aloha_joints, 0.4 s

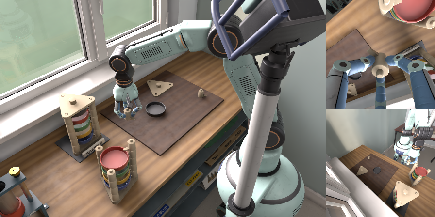R joints -30 21 92 -4 63 2, 450 242 293, 2 -2 -100, 87 48 0, 23, tips 0 -20 146, 16 9 146, -18 10 146. Torso joints 318. Base. Camera -195 761 1041, 50 -56 -66, -74 -67 2
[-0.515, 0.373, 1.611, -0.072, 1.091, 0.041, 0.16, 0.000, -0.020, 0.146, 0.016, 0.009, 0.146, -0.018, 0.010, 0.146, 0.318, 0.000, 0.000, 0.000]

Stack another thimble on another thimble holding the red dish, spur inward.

[-0.666, 0.536, 1.347, -0.074, 1.198, 0.163, 0.06, 0.000, 0.002, 0.134, -0.010, -0.005, 0.128, 0.009, -0.005, 0.128, 0.318, 0.000, 0.000, 0.000]
